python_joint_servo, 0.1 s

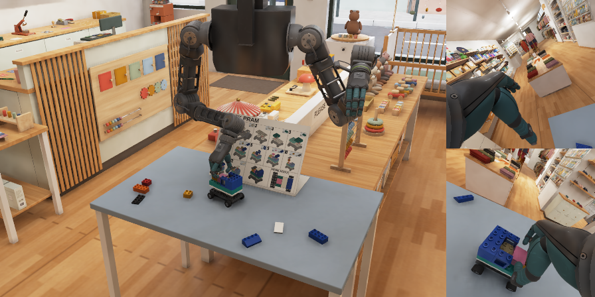R joints -6 15 -53 111 -31 -86 82, 331 -41 103, 2 7 -100, 90 -44 -2, 28, tips 16 17 107, 16 76 108, 6 45 69, -10 40 63. L joints 2 26 36 135 44 -90 -4, 449 437 466, 34 -1 -94, -94 0 -34, 96, tips 15 12 123, 21 -106 124, 4 -106 125, -13 -107 122. Torso joints 523. Base. Camera 1817 449 959, -86 -28 -42, -30 95 -2
right.servo_j([-0.109, 0.266, -0.930, 1.940, -0.543, -1.498, 1.439])
right.gripper.move(0.028)
right.move_thumb(0.016, 0.017, 0.107)
right.move_index(0.016, 0.076, 0.108)
right.move_middle(0.006, 0.045, 0.069)
right.move_ring(-0.010, 0.040, 0.063)
left.servo_j([0.035, 0.451, 0.636, 2.348, 0.765, -1.569, -0.071])
left.gripper.move(0.096)
left.move_thumb(0.015, 0.012, 0.123)
left.move_index(0.021, -0.106, 0.124)
left.move_middle(0.004, -0.106, 0.125)
left.move_ring(-0.013, -0.107, 0.122)
torso.move(0.523)
base.move(0.000, 0.000, 0.000)

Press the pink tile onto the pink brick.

right.servo_j([-0.085, 0.242, -0.945, 1.928, -0.557, -1.562, 1.383])
right.gripper.move(0.027)
right.move_thumb(0.016, 0.018, 0.107)
right.move_middle(0.006, 0.044, 0.074)
right.move_ring(-0.010, 0.040, 0.066)
left.servo_j([0.033, 0.449, 0.636, 2.349, 0.765, -1.569, -0.070])
